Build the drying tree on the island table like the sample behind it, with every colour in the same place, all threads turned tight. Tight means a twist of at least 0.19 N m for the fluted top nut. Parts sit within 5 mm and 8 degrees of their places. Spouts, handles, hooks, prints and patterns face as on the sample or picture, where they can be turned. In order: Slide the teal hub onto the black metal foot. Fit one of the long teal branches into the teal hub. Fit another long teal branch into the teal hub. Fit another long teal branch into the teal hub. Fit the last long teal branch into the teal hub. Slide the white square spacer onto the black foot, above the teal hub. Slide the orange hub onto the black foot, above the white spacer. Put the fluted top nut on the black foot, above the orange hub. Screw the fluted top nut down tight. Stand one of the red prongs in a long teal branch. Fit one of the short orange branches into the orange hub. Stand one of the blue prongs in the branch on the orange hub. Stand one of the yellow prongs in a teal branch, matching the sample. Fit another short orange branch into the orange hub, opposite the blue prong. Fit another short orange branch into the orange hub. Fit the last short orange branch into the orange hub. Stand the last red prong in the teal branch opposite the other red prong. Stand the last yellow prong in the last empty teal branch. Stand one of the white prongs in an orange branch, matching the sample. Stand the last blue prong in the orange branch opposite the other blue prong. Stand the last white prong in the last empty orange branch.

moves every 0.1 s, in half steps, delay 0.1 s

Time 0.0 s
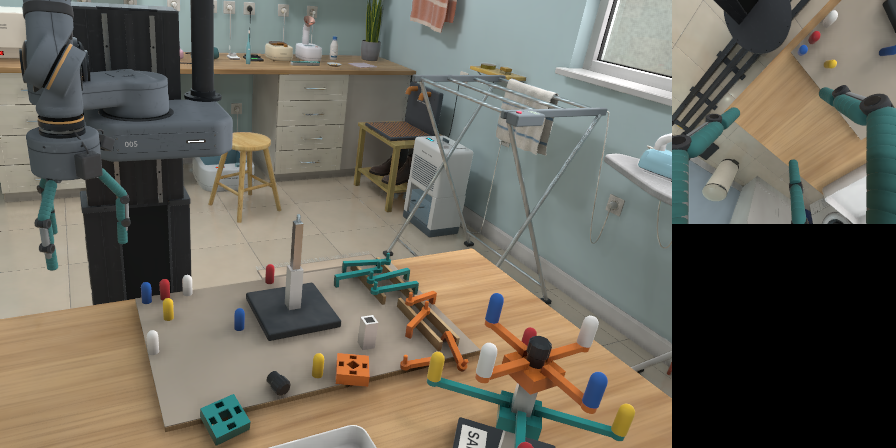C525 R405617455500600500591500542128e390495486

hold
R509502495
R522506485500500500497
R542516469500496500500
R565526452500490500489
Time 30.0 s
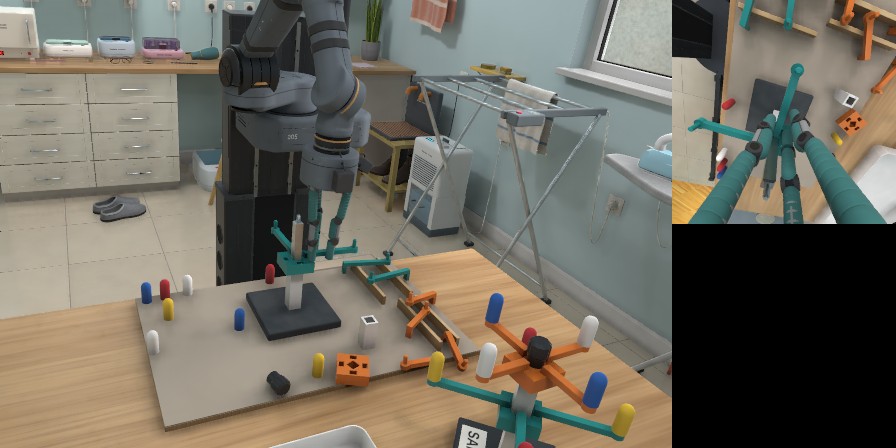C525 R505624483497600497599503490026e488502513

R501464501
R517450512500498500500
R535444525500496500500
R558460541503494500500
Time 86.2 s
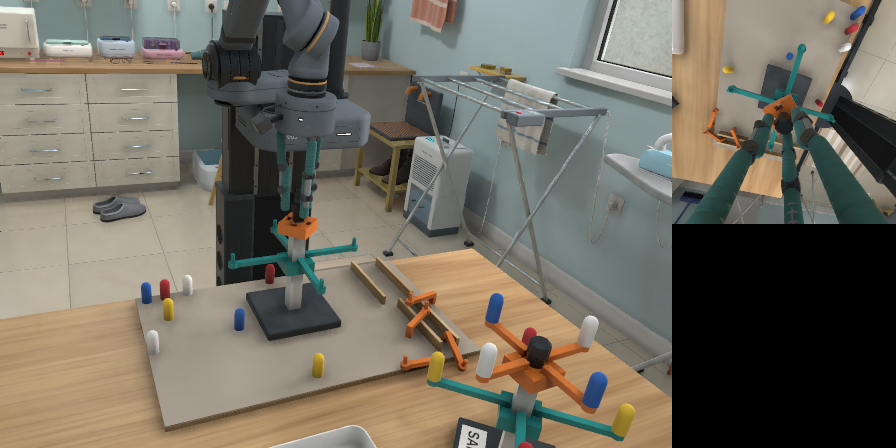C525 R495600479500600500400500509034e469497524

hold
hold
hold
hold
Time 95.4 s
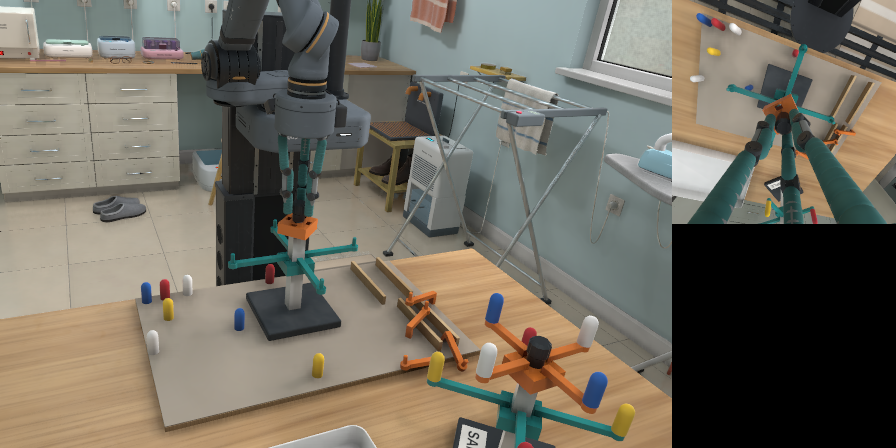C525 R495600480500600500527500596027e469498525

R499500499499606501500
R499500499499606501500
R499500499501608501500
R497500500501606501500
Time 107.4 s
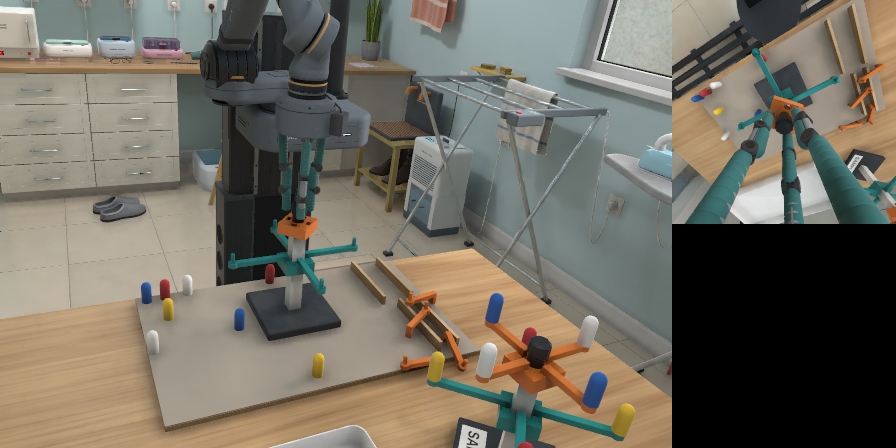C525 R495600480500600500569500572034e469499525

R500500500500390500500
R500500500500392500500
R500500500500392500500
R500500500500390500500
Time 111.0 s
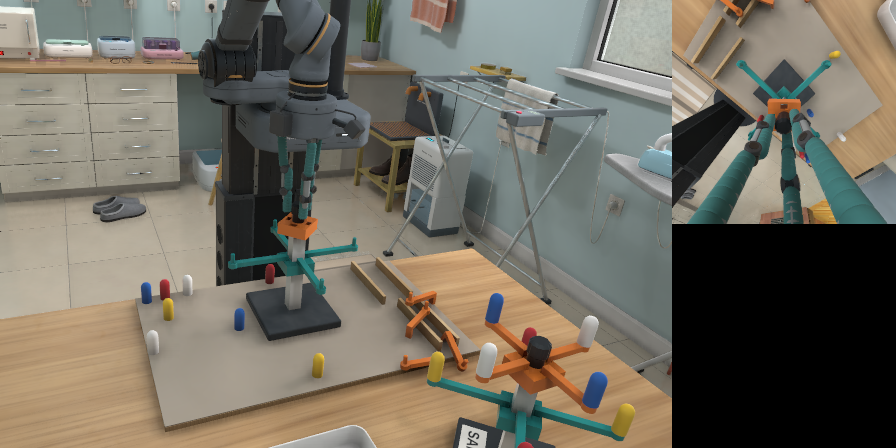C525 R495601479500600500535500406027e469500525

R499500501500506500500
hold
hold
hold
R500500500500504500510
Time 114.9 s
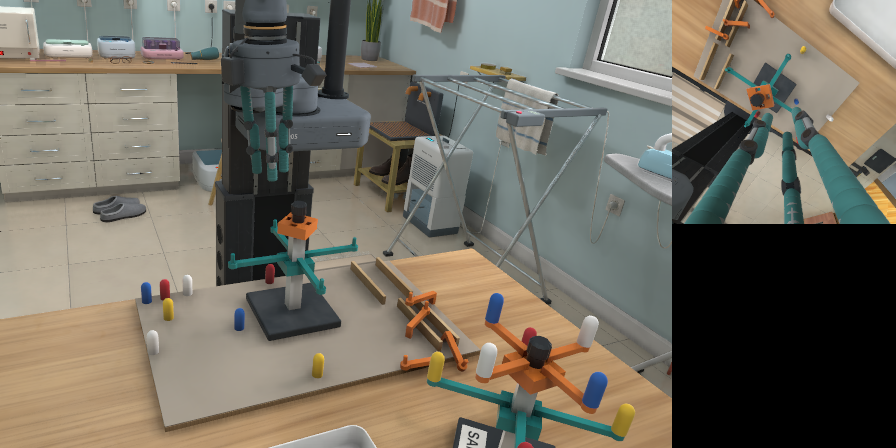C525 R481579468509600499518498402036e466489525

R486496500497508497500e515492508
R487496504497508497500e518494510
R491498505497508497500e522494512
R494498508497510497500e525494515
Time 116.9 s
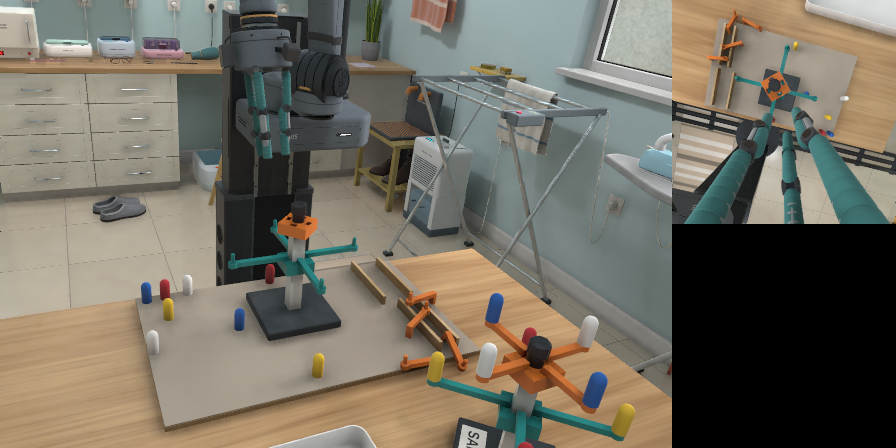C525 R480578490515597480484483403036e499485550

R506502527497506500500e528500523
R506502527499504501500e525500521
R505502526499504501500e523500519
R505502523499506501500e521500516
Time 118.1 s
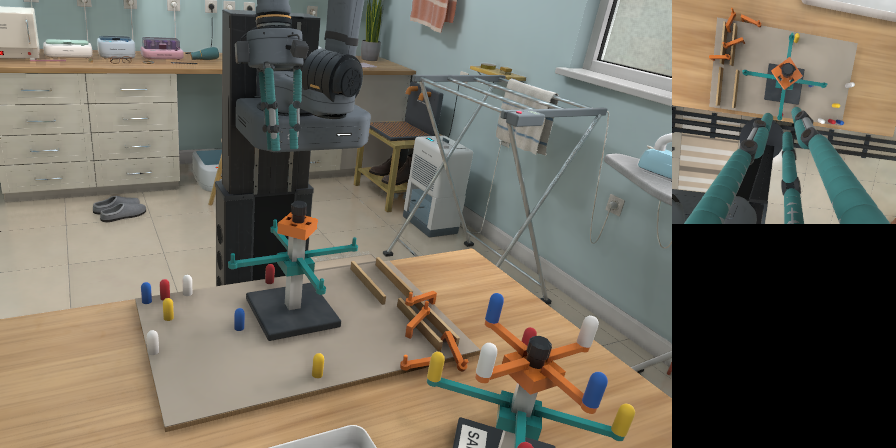C525 R483579503512596475475479405036e510485561

R514500515
R527500532
R527500543499500501500
R517500542
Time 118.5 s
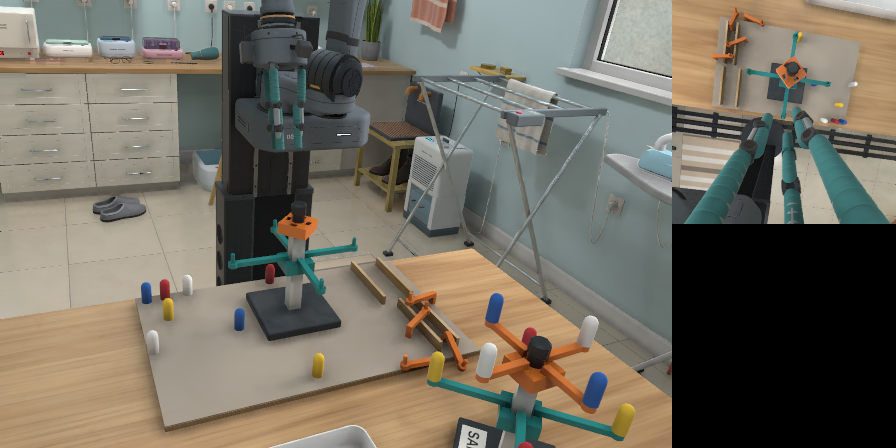C525 R485579506512596475475479405036e514486564

R488500522e503492500
R462506500e472488477
R461534493e457494469
R472562491e454500469
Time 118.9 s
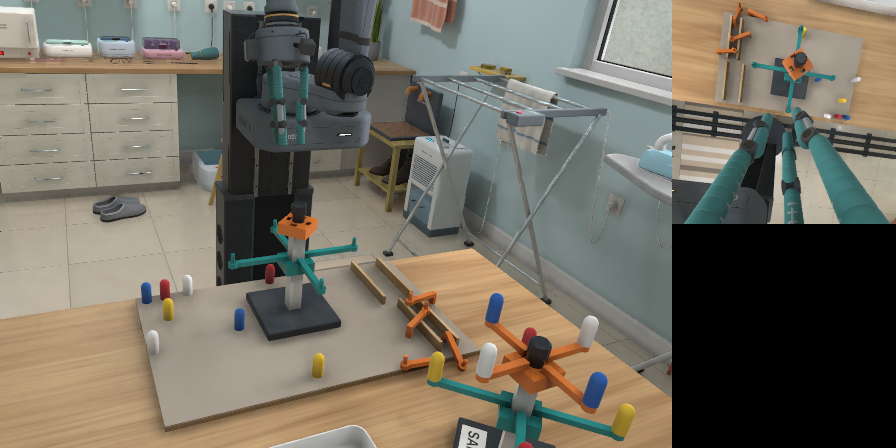C525 R483581511512596475475478406036e513485563

R487582495e450504465
R494592497e446510463
R494594497e443518460
R496590498500500503497e445526459
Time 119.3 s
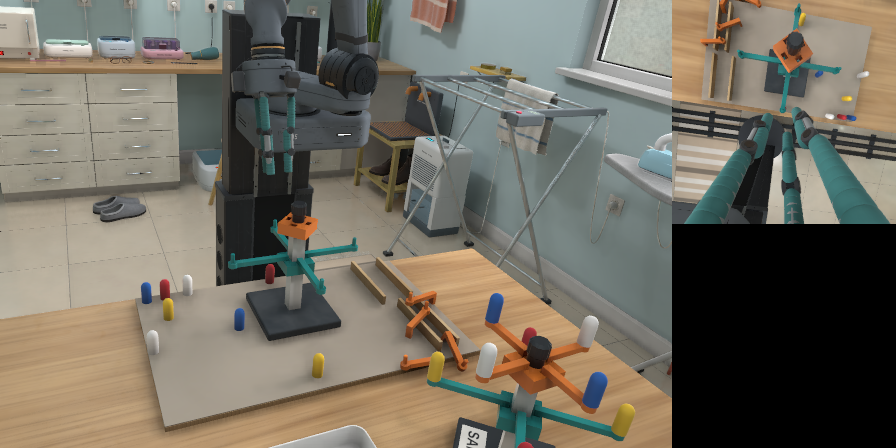C525 R480596509512596475475479405036e504486556

R497588500
R497588500
R497588500
R499588501
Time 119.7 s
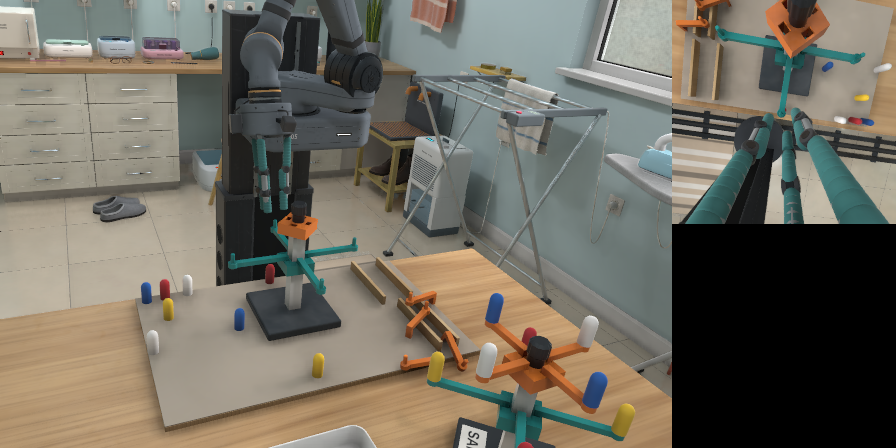C525 R479619509512596475476479405033e488497545

R500588500
R500584500
R500570500
R499550499
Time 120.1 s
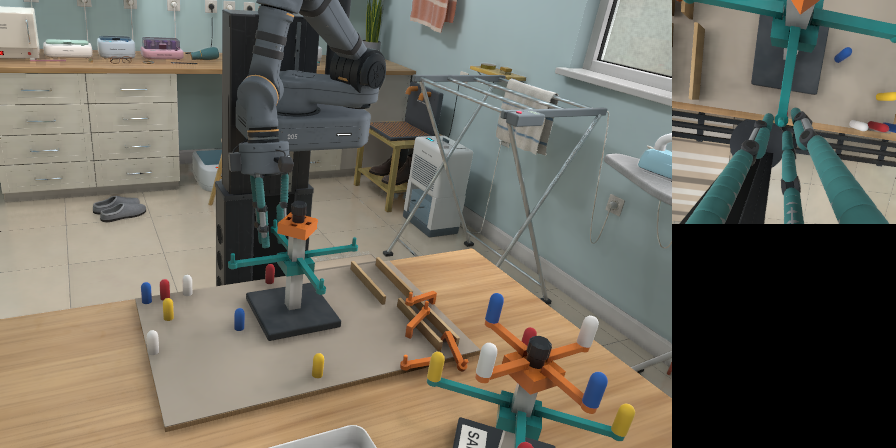C525 R479638509512596476476479405033e482513542

R500526497
hold
hold
hold
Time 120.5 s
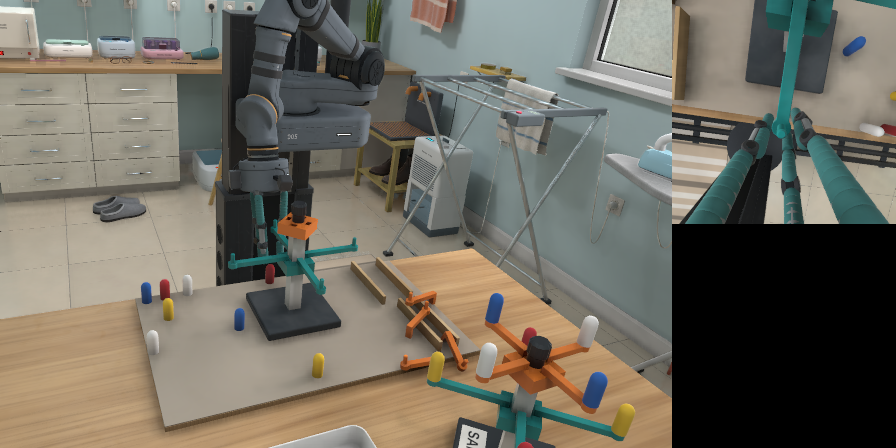C525 R479642509512596475476478405033e482516543

R503516497499502501500
R506534492
R507540490
R505536490
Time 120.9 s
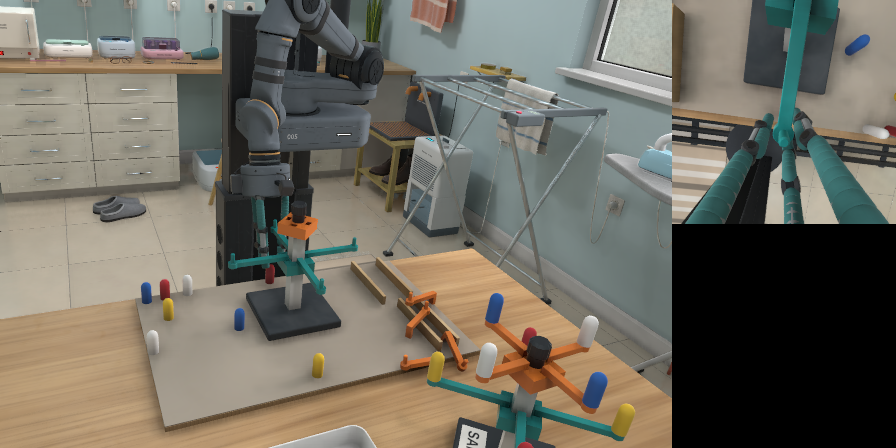C525 R479647508511596475475478406033e482521541

R502522493
hold
hold
R500498500500500500476
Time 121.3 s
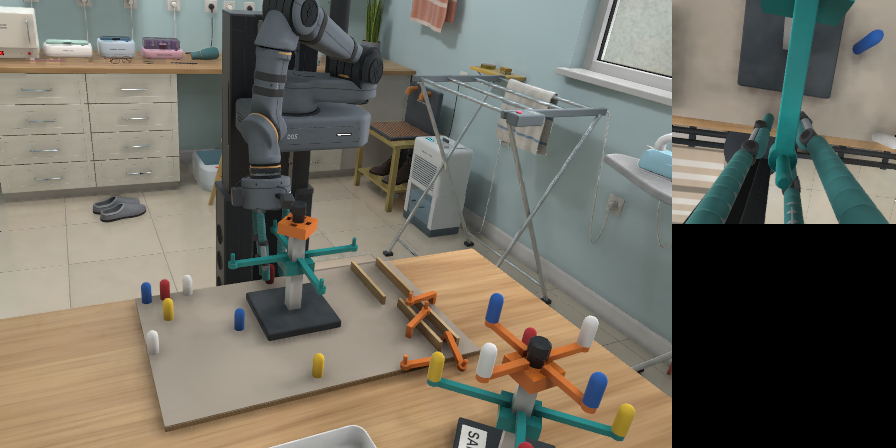C525 R480651507511596475475478406033e482524540

R500500500
hold
hold
hold
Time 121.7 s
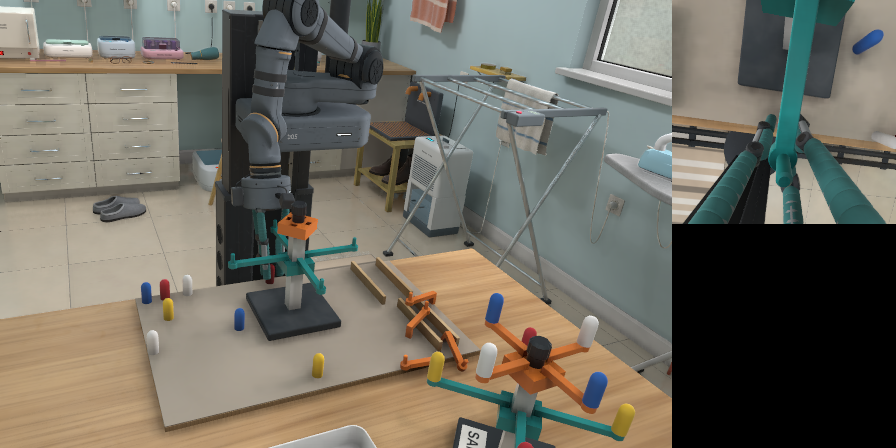C525 R480651507511596475475478406020e482524540

hold
hold
hold
R500500503
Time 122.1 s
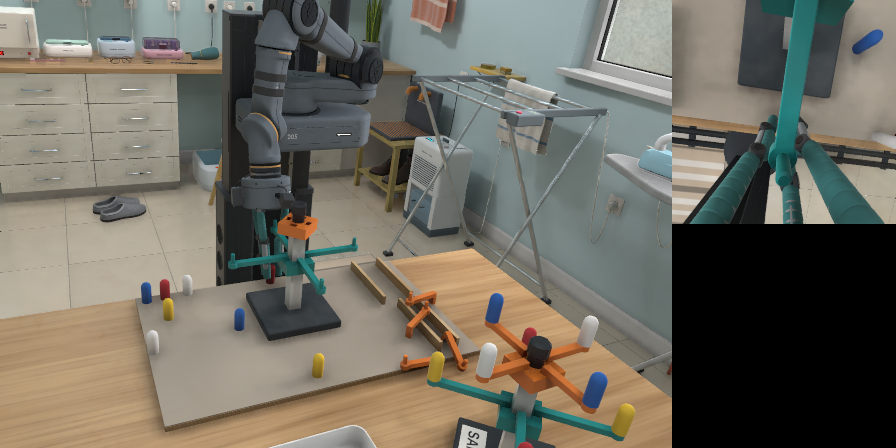C525 R480651507511596475475478406019e482524540

R492496515
R483492532
R476490545
R476488550
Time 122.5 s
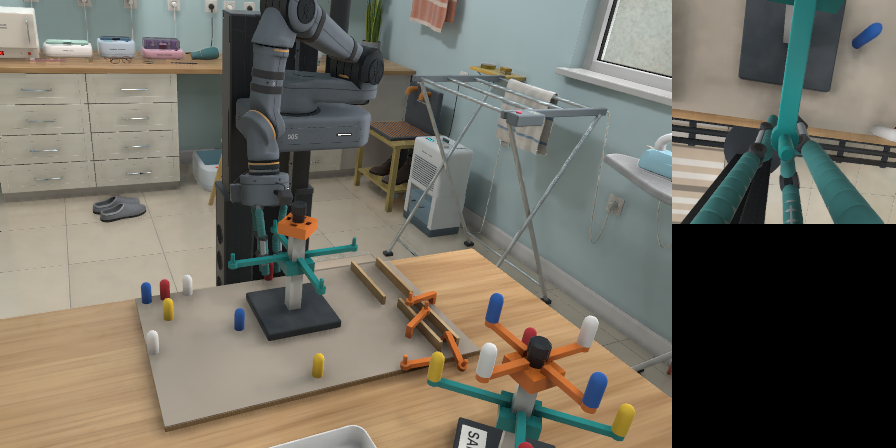C525 R478650510510596474475478406019e479522541

R479488547
R482486539e459482506
R489468524e479464504
R500448508e503448503
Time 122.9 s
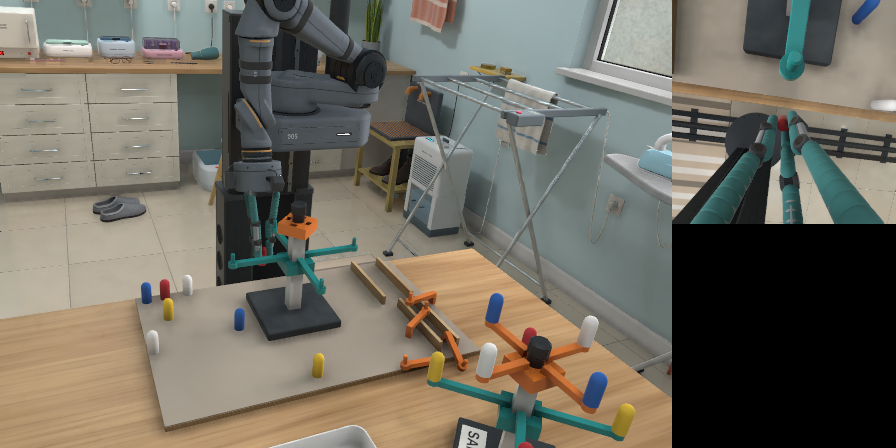C525 R473646521510596474475478406019e470515544

R521438499e528436501
R543432493e550432500
R563434488501500499500e576436505
R577440485e596448520
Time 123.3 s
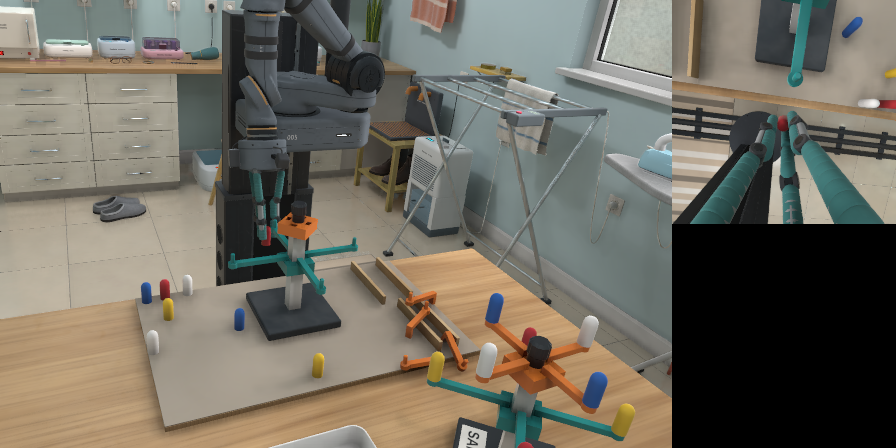C525 R478632520510596475475478406019e481501545

R588446483500500500500e606458537
R590448481e599462541
R587450473500502500500e587468531
R585454461e574472521
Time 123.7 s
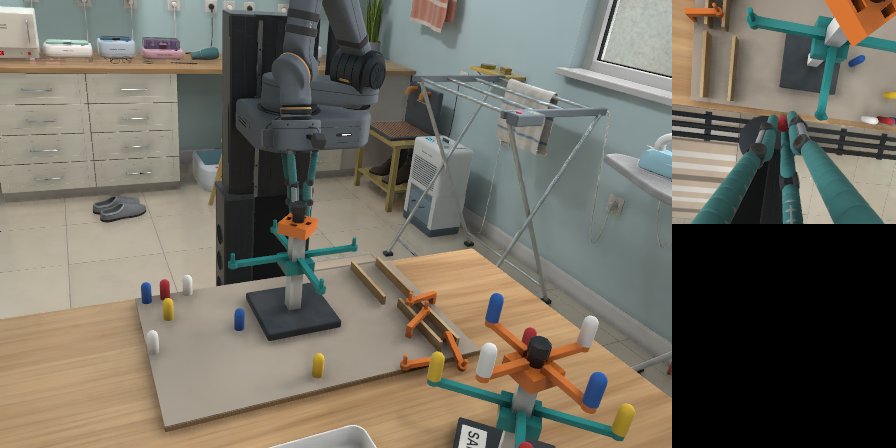C525 R495621517509596475474478406018e499495551

R579460447e558478500
R573464437501502499500e546484484
R563472427e530492474
R550478422e519504465
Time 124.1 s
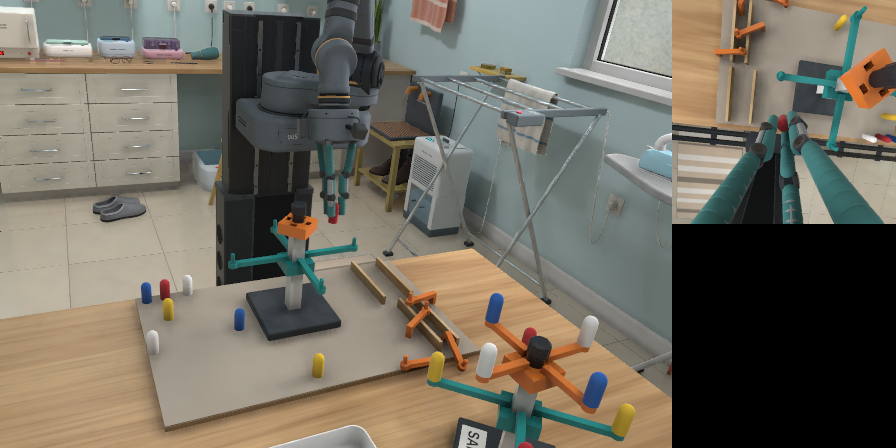C525 R514612505508597476474479406018e514489549

R537488435e514510474
R527496456e512512483
R513498479
R503498494
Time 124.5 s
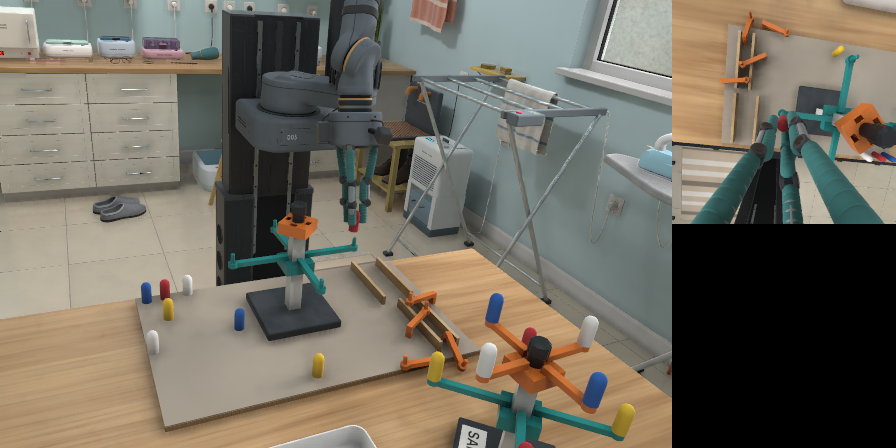C525 R522610493509597476474479406018e516491545

hold
hold
R500512500509500497500
R500522500513500496500
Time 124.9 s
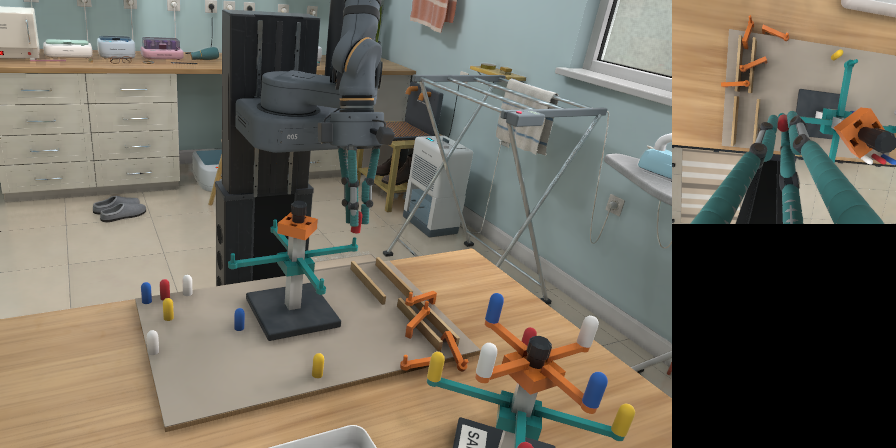C525 R522610493509597476473480406018e516492543

R499522496510500496500
R499516499503500500500
R501514504497500506500
R506514503494502511500
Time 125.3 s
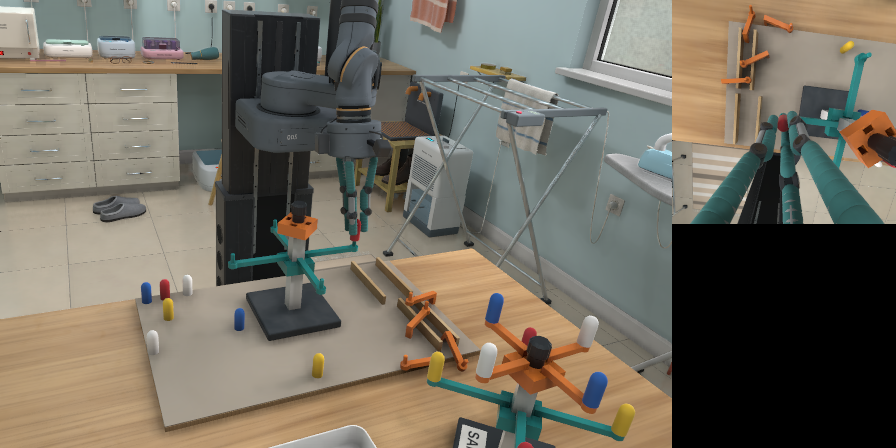C525 R521614492511598483473486405018e515493539

R504518502495502513500
R504520499497500508500
R503520497497500506500
R499520499
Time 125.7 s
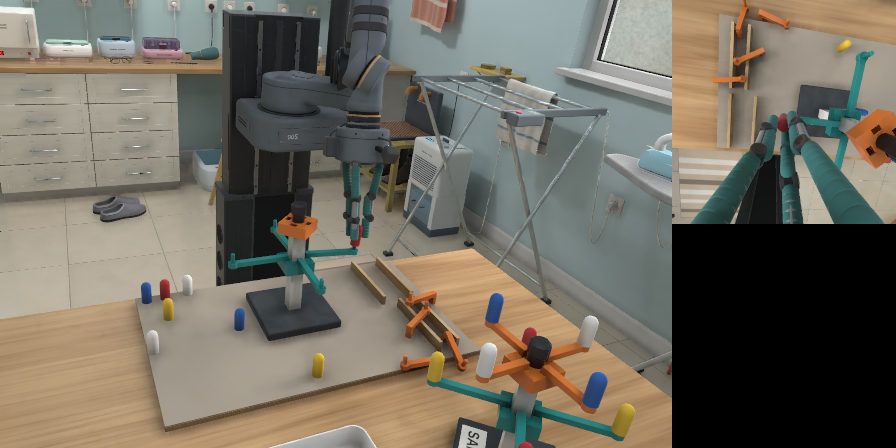C525 R523618493503598479473480406018e519495537

R499518499e502514487
R496514498501500499500e497514494
R493502498504500493500
R493492498508500485500
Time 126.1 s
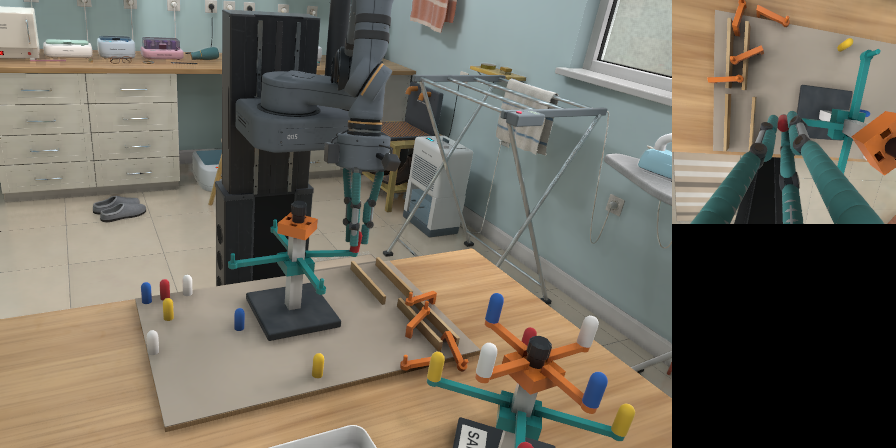C525 R522621493503598479474480406018e519497536

R493486496509500480500
R492482494506500480500
hold
R500500497499500501500
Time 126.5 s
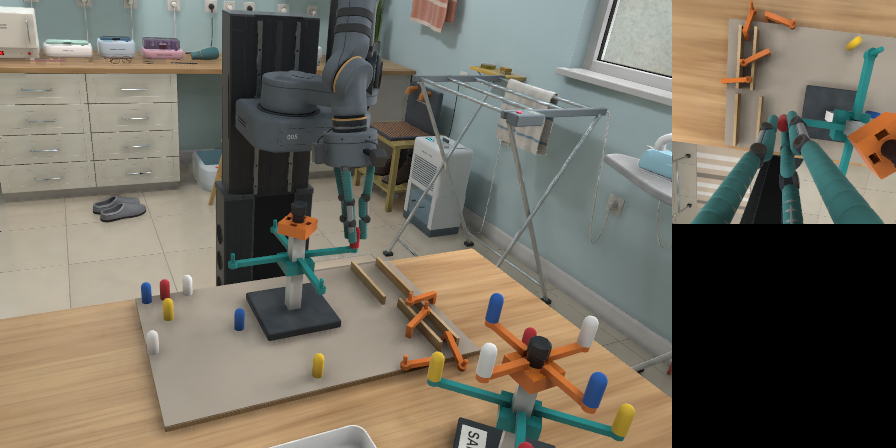C525 R521618492516598485472490405018e513497536

R501504499497500506500
hold
hold
R499498499500500500512
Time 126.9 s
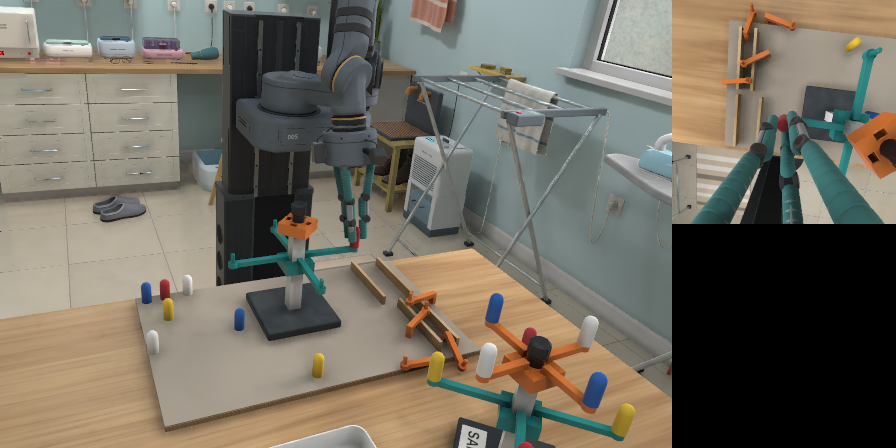C525 R521618492515598484472488405018e514497536

hold
R500500500
hold
hold
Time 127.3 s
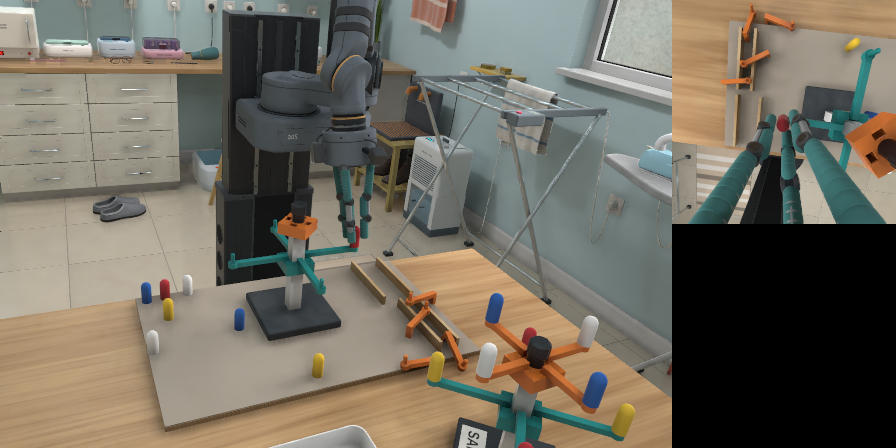C525 R521618492515598484472488405030e514497537

R500486500
R500466500
R506452500
R514450500503502500500
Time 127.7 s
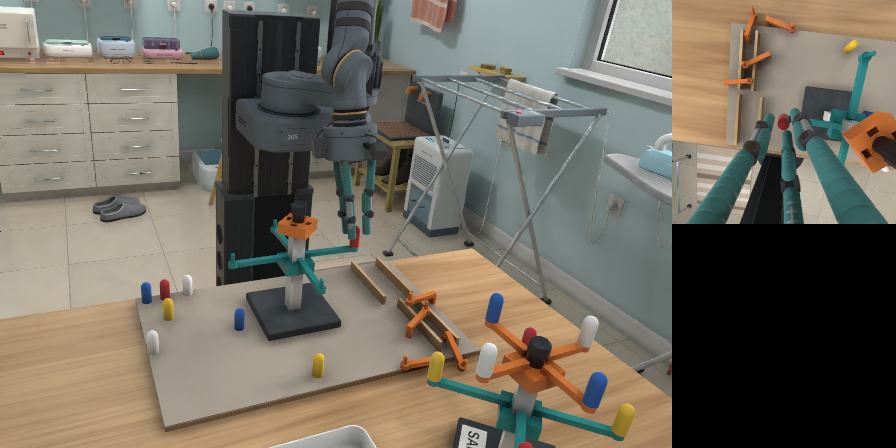C525 R521614492515598483472488405030e514495539

R541470500506504503500
R571496499508506506500
R593518500508506506500
R599532500508508506500
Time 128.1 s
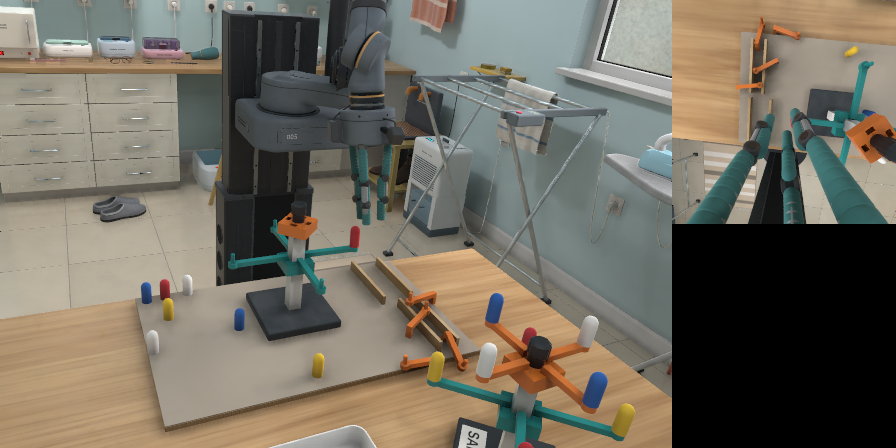C525 R533608492511599487469491405030e522493541

R595544501508510506500
R589554501508510506497
R575564501507508504500
R561572500507508504500
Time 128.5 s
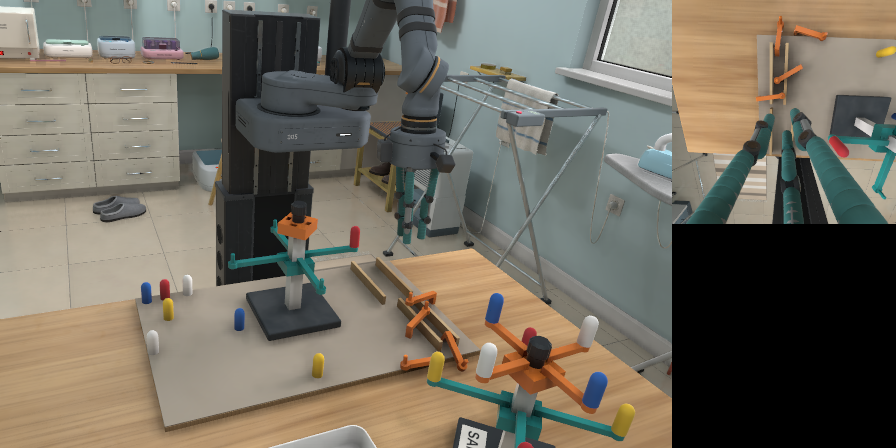C525 R553619492505600494464496407027e536503533

R541576500505508506500
R527578499504506504500
R516568499503506503500
R506552500
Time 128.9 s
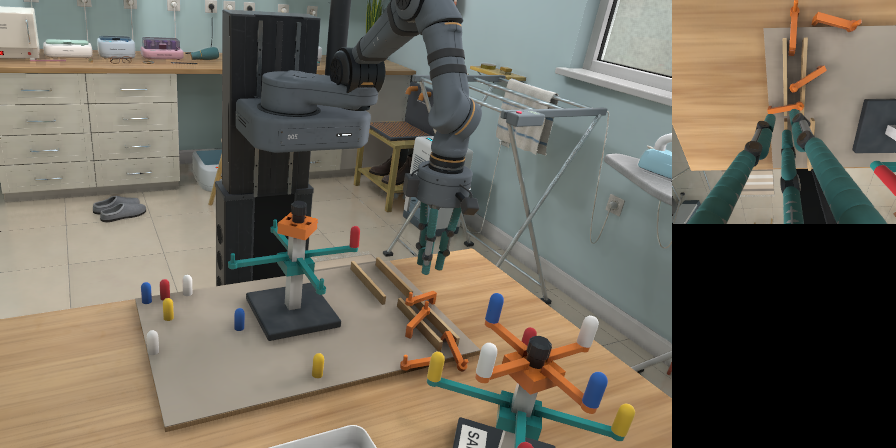C525 R561633493500600498460499408027e544513526

R500528500501502499500
hold
hold
R499518499
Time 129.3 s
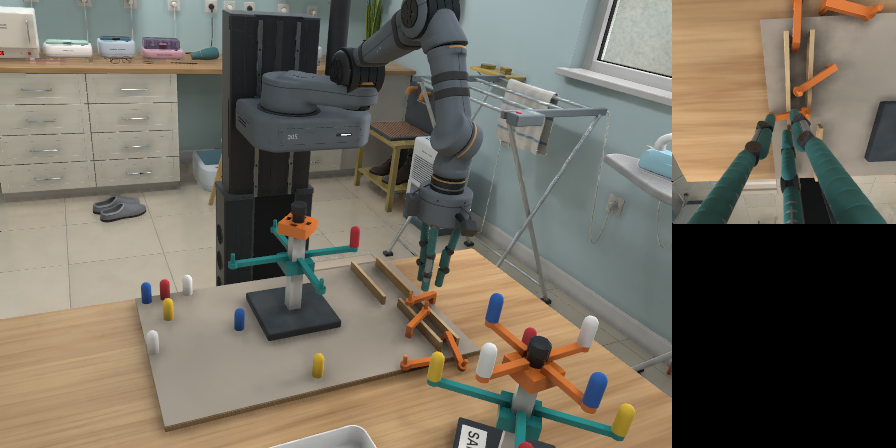C525 R562640493500600500458500409027e546519523

R500536500497500500500
R500540500
R500536500
R500522500
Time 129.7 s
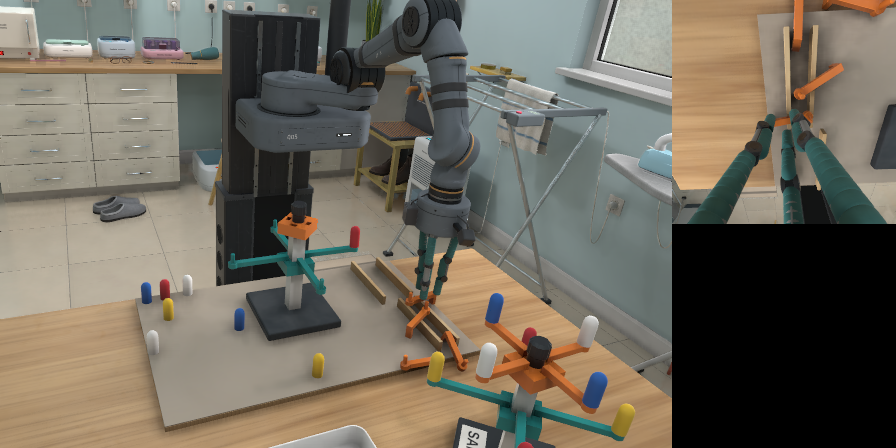C525 R562648493500600499458499409027e548524520

hold
hold
R500498500500500500482
R500500500
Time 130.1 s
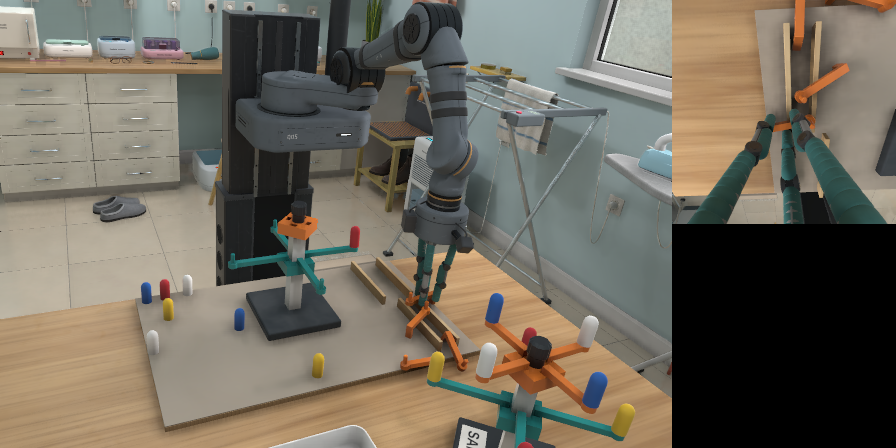C525 R562649493500600499458499409027e548525520

hold
hold
hold
hold
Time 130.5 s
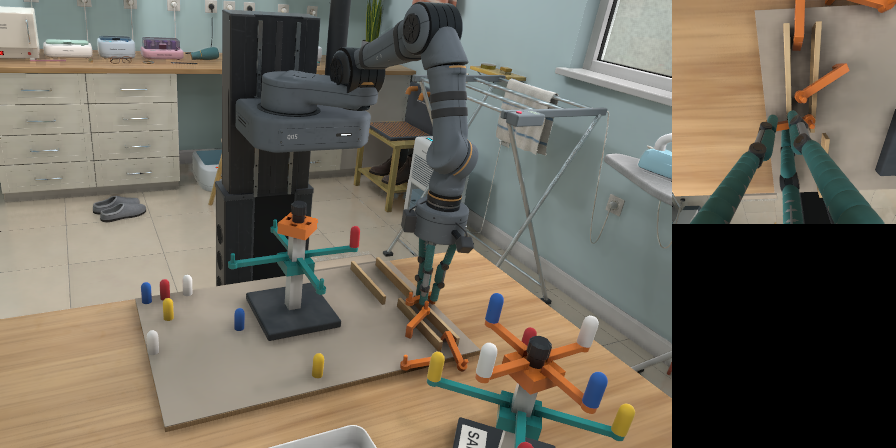C525 R562649492500600499458499409019e548525520

hold
hold
R500496500
R500480500
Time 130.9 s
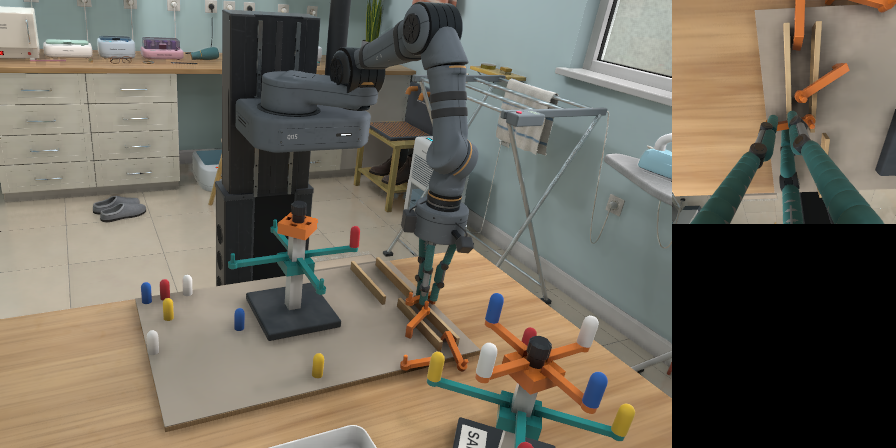C525 R562649493500600499458499409018e548525520

R497460497500498500500
R492434488500492500500
R482414478503488500500
R470412465503486500500
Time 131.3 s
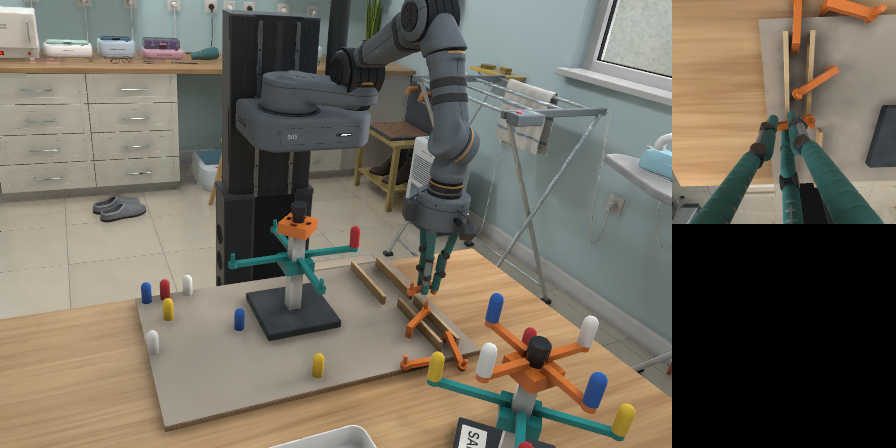C525 R561638491500600498461498408018e544515523

R460418452501484499500
R454426442500484500500
R450434435501484501500
R445442430501482501500
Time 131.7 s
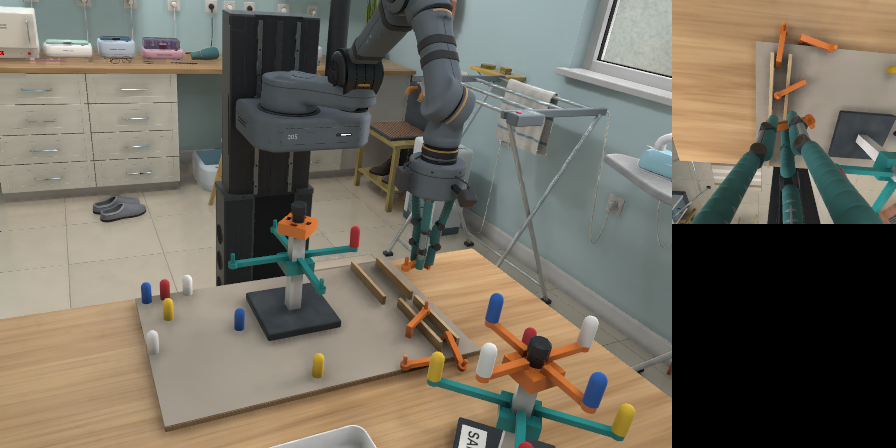C525 R553622482501600499471499404018e537508523

R441448429500482500500
R436450432500482500500
R433450437501482499500
R425452447501482499500
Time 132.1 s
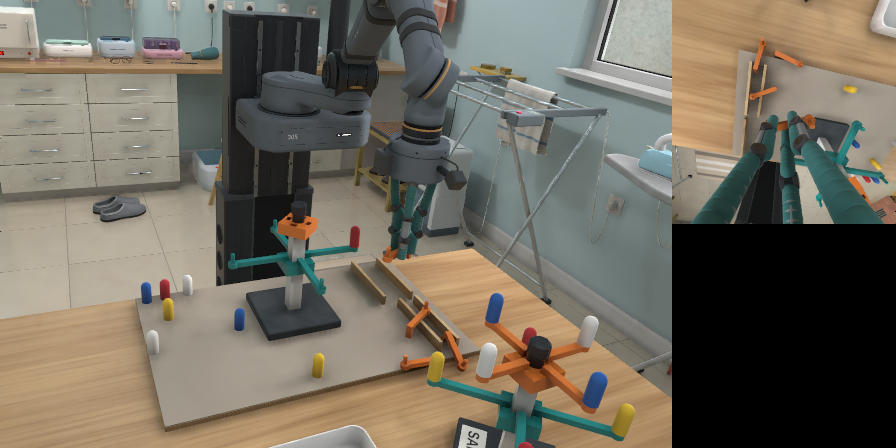C525 R538609465500600499486499401018e524505514

R416456458500484500500
R409458476499484499500
R407464494500482500500
R403472514500482500500
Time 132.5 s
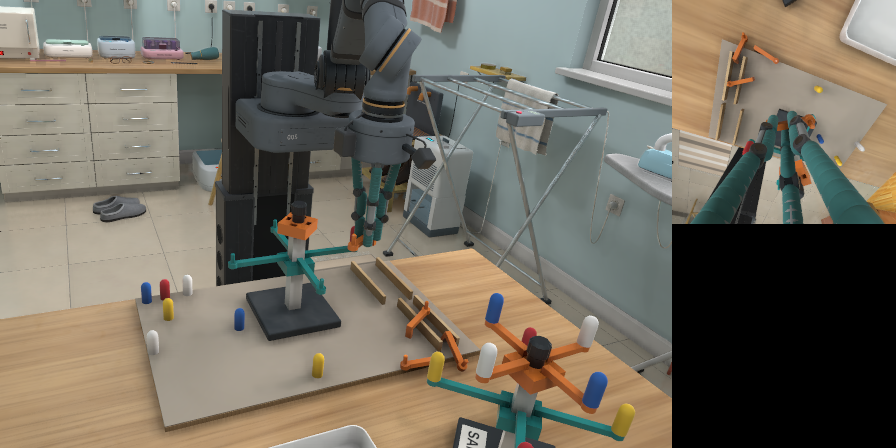C525 R519599458501600499499499400018e512501512

R403478528501484501500
R406486537501484501500
R413496538501486501500
R436508528501490501500
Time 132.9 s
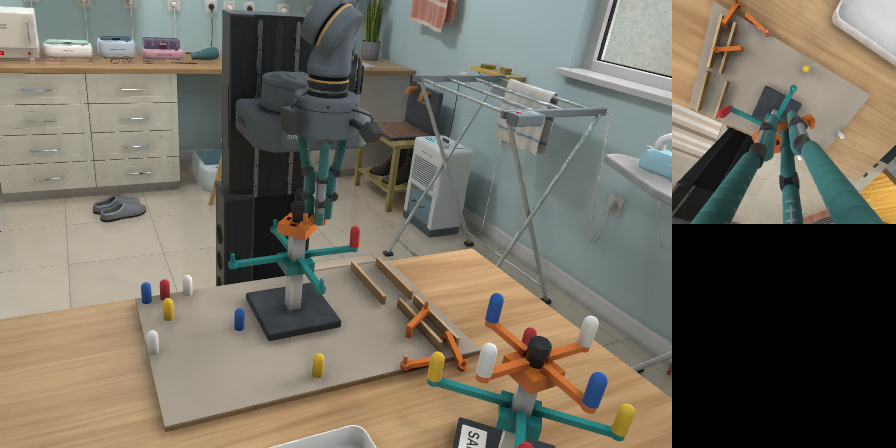C525 R498595464501600499512499401018e501495518

R461516517501494501500
R484512507
hold
R500500500
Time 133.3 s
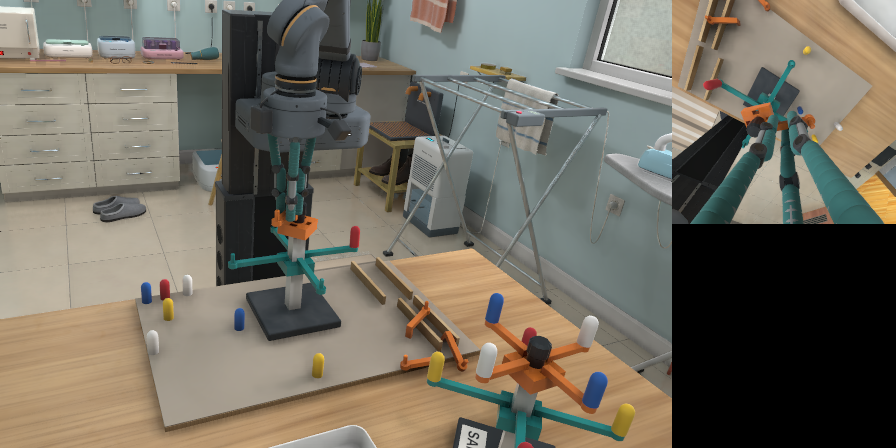C525 R491597467501600500516500401018e499495518

hold
hold
R501508501
R504516504499498501500
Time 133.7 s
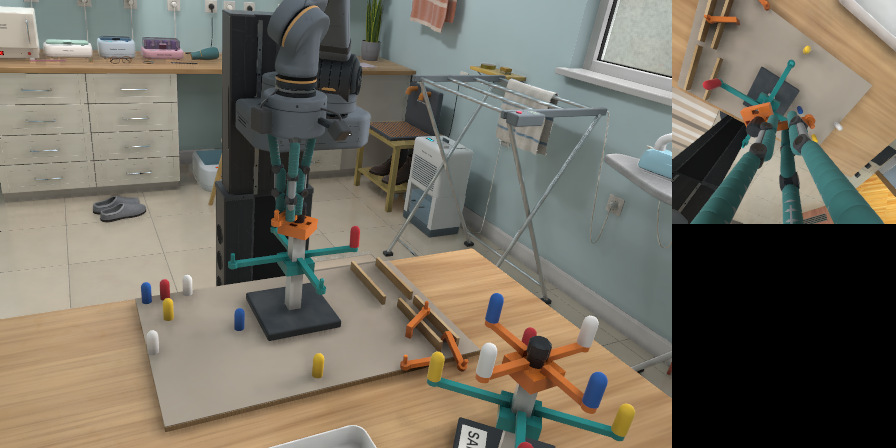C525 R491598467501600500515500401018e499495518

R503516503
R501514501
R500514500499500501500
R500516500497500500500
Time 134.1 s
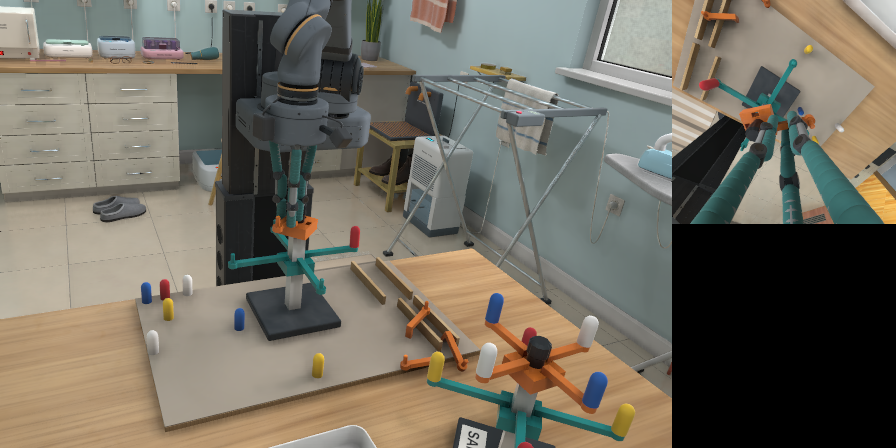C525 R491600468500600499516499401018e500496518

hold
hold
hold
hold
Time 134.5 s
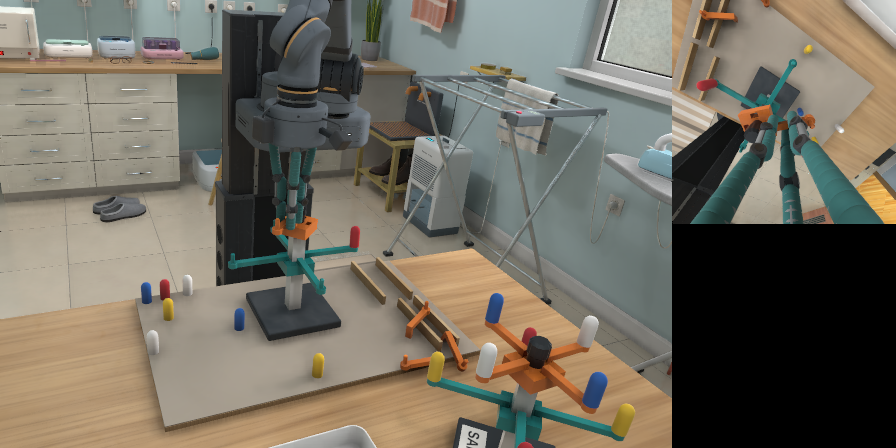C525 R491601468500600499516499401018e500496518

R500516500
R500522500499500501500e506510497
R500528500e509512497
R500526500
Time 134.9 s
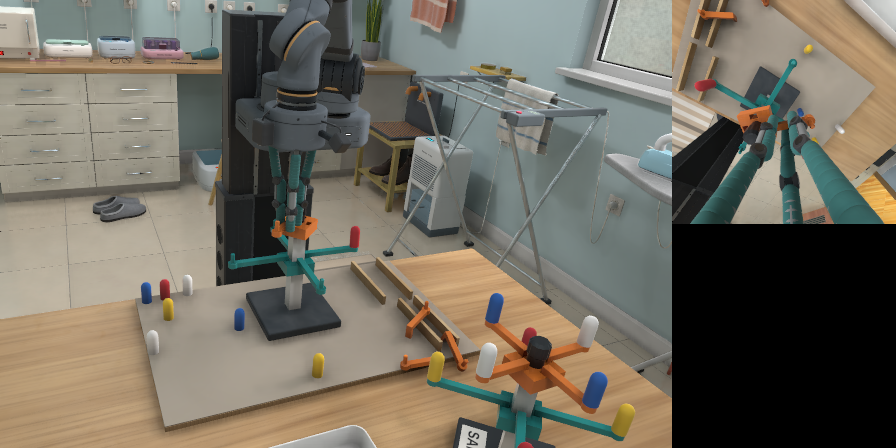C525 R491603468500600498516498401018e500497517

R500514500
R500504500
R500502500
hold
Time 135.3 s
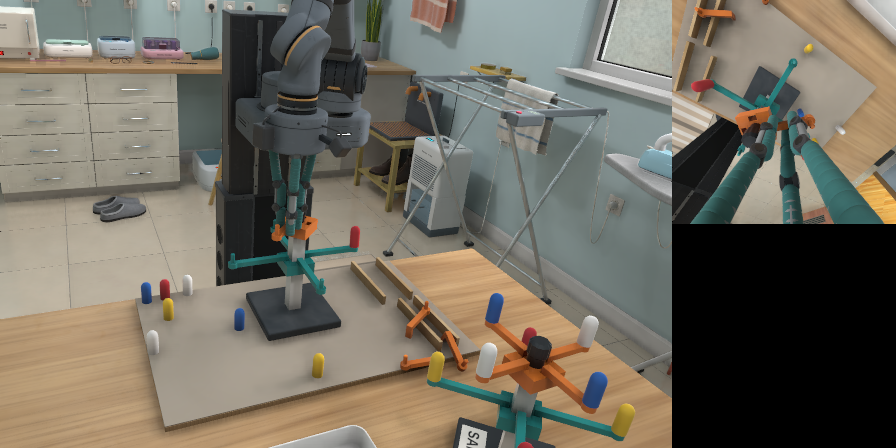C525 R491604468499600498516498401018e500497517

hold
R500508500499500501500
R500514500497500500500
R500520500497500500500
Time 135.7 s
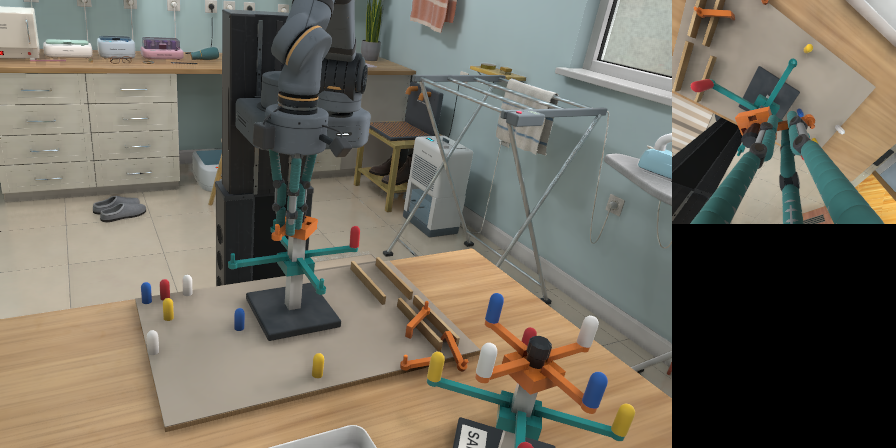C525 R491604468499600498516498401018e501497517

R499522499497500500500
R501518499
R501512499500500500500
R500506500
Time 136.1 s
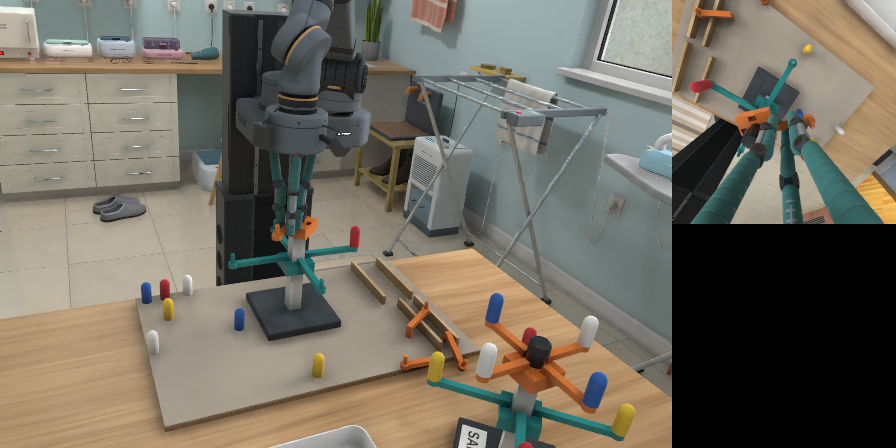C525 R491604468499600497516497401018e501497517

R500500500500500500500
hold
hold
R500500500500500500510
R500500500500500500509
